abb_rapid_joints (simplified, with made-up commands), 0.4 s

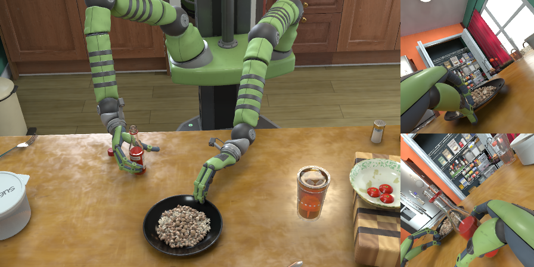R joints 39 38 7 107 119 45 -92, 712 -389 55, 55 78 -31, 81 -58 -1, 86, tips 15 -9 143, 23 91 144, 6 92 143. L joints -33 84 -26 50 -25 -30 28, 892 -238 28, 57 -44 -69, -55 43 -72, 17, tips 15 -25 147, 23 -57 143, 6 -57 143. Torso joints 366. Camera 1958 -346 1139, -77 8 -63, 13 99 -3
T_ROB_R: MoveAbsJ [38.7,37.6,7.4,107.5,119.4,45.3,-91.9], v10, fine, tool0;
T_ROB_R: g_MoveTo 85.9;
T_ROB_R: Set_thumb [14.8,-9.5,143.1];
T_ROB_R: Set_index [23.0,91.3,143.5];
T_ROB_R: Set_middle [6.0,91.6,143.3];
T_ROB_L: MoveAbsJ [-32.7,83.5,-25.8,50.0,-24.6,-30.0,28.2], v10, fine, tool0;
T_ROB_L: g_MoveTo 17.1;
T_ROB_L: Set_thumb [15.2,-24.9,146.7];
T_ROB_L: Set_index [22.9,-57.0,143.3];
T_ROB_L: Set_middle [6.0,-56.9,143.4];
Set_torso [366.4];

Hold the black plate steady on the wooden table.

T_ROB_R: MoveAbsJ [38.7,37.6,7.4,107.4,119.4,45.3,-91.9], v10, fine, tool0;
T_ROB_R: g_MoveTo 69.0;
T_ROB_R: Set_thumb [14.9,-3.8,143.5];
T_ROB_R: Set_index [23.0,86.8,143.6];
T_ROB_R: Set_middle [6.0,86.4,143.3];
T_ROB_L: MoveAbsJ [-32.6,83.7,-25.8,49.7,-24.6,-29.9,28.2], v10, fine, tool0;
T_ROB_L: g_MoveTo 11.5;
T_ROB_L: Set_thumb [15.2,-24.5,146.3];
T_ROB_L: Set_index [22.9,-49.4,144.3];
T_ROB_L: Set_middle [6.0,-49.2,144.3];
